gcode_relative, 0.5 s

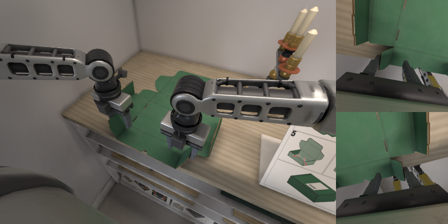R 330 85 68, 0 0 -100, -7 -100 0, 61. L 346 314 68, 0 0 -100, -7 -100 0, 62. Base. Head 24 48. Camera 112 32 475, 61 27 -74, 41 -91 0

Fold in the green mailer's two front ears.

T1 G91 G1 X-0.2 Y0.5 Z-0.2 A0.0 B0.0 C0.0 S0.5
T2 G91 G1 X0.0 Y-0.1 Z0.4 A0.0 B0.0 C0.0 S0.0
